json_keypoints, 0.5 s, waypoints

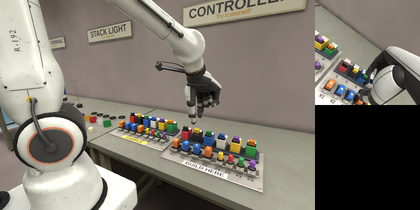R 494 -176 929, 1 0 -100, 100 -6 1, 28, tips 21 32 176, 22 101 178, 9 61 105, -14 58 93, -30 56 83. Base. Camera -85 -353 1150, 82 51 -28, 52 -85 -4
{"arm": {"points": [493.0, -175.8, 1049.0, 470.2, -174.4, 928.7, 518.2, -177.6, 929.2], "thumb": [20.7, 31.9, 176.5], "index": [21.7, 101.2, 177.6], "middle": [8.9, 61.4, 104.5], "ring": [-14.3, 57.7, 92.6], "little": [-30.5, 56.0, 83.2]}, "base": [0.0, 0.0, 0.000]}

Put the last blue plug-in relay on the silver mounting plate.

{"arm": {"points": [497.9, -186.8, 1076.3, 474.2, -185.4, 956.2, 522.4, -188.5, 956.3], "thumb": [20.9, 31.3, 176.5], "index": [21.6, 100.6, 177.6], "middle": [8.8, 61.6, 105.2], "ring": [-14.3, 56.6, 93.8], "little": [-29.8, 56.0, 84.5]}, "base": [-0.1, 0.1, 0.000]}
